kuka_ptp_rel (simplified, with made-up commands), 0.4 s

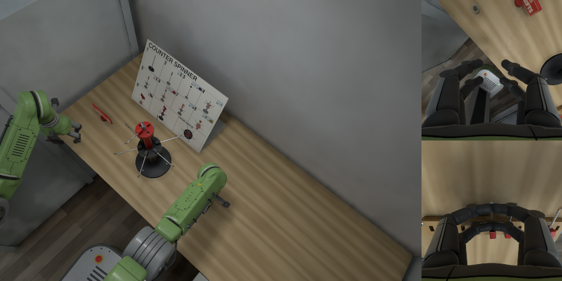R joints 2 38 10 25 150 93 -26, 601 -228 844, -7 -4 -100, -100 5 7, 0, tips 19 -7 130, 18 7 130, -18 7 130, -18 -7 130. L joints 15 -13 55 68 129 133 -115, 485 313 986, 7 6 -100, 64 -77 0, 31, tips 18 24 147, 18 -23 147, -18 -24 147, -18 24 147. Torso joints 846. Base. Camera 354 -302 1938, 40 17 -90, 54 -84 8

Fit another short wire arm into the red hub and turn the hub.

R: PTP_REL {A1 0.01, A2 -1.78, A3 2.24, A4 1.05, A5 -0.80, A6 1.95, A7 -0.88}
L: PTP_REL {A1 0.01, A2 -0.05, A3 0.03, A4 0.04, A5 0.00, A6 0.01, A7 -0.02}
